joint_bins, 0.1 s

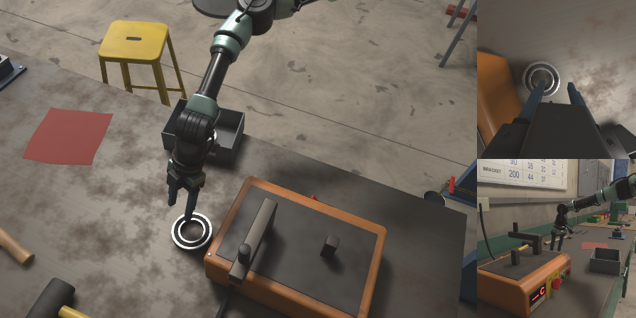R joints 7 83 -106 58 -95 59 -151, 620 220 74, 24 11 -97, 43 -90 0, 46. Torso joints 674. Camera 670 677 867, -23 -55 -80, -94 35 3

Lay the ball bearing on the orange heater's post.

127 127 128 127 128 127 128 147 128
